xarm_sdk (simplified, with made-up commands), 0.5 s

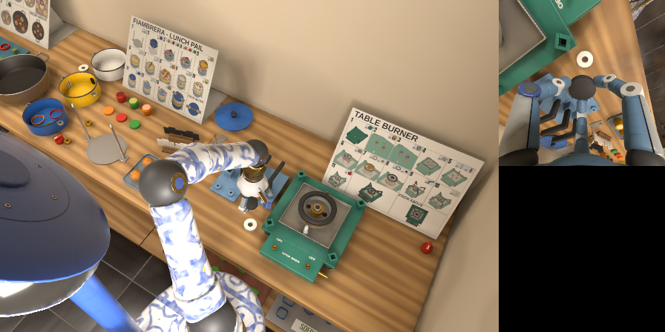R 446 137 988, -1 2 -100, -50 87 2, 39, tips 0 -27 146, 25 14 146, -24 14 146. Base. Camera -102 -197 2079, 49 31 -81, 54 -84 1
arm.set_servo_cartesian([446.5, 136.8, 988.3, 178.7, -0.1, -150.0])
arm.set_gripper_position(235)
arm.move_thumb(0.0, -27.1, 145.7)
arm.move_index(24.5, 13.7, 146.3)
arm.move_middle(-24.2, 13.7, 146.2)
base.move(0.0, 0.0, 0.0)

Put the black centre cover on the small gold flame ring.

arm.set_servo_cartesian([518.7, 20.7, 1009.1, 179.3, -0.1, -150.0])
arm.set_gripper_position(146)
arm.move_thumb(0.0, -22.1, 143.9)
arm.move_index(16.2, 9.3, 143.4)
arm.move_middle(-15.8, 9.3, 143.3)
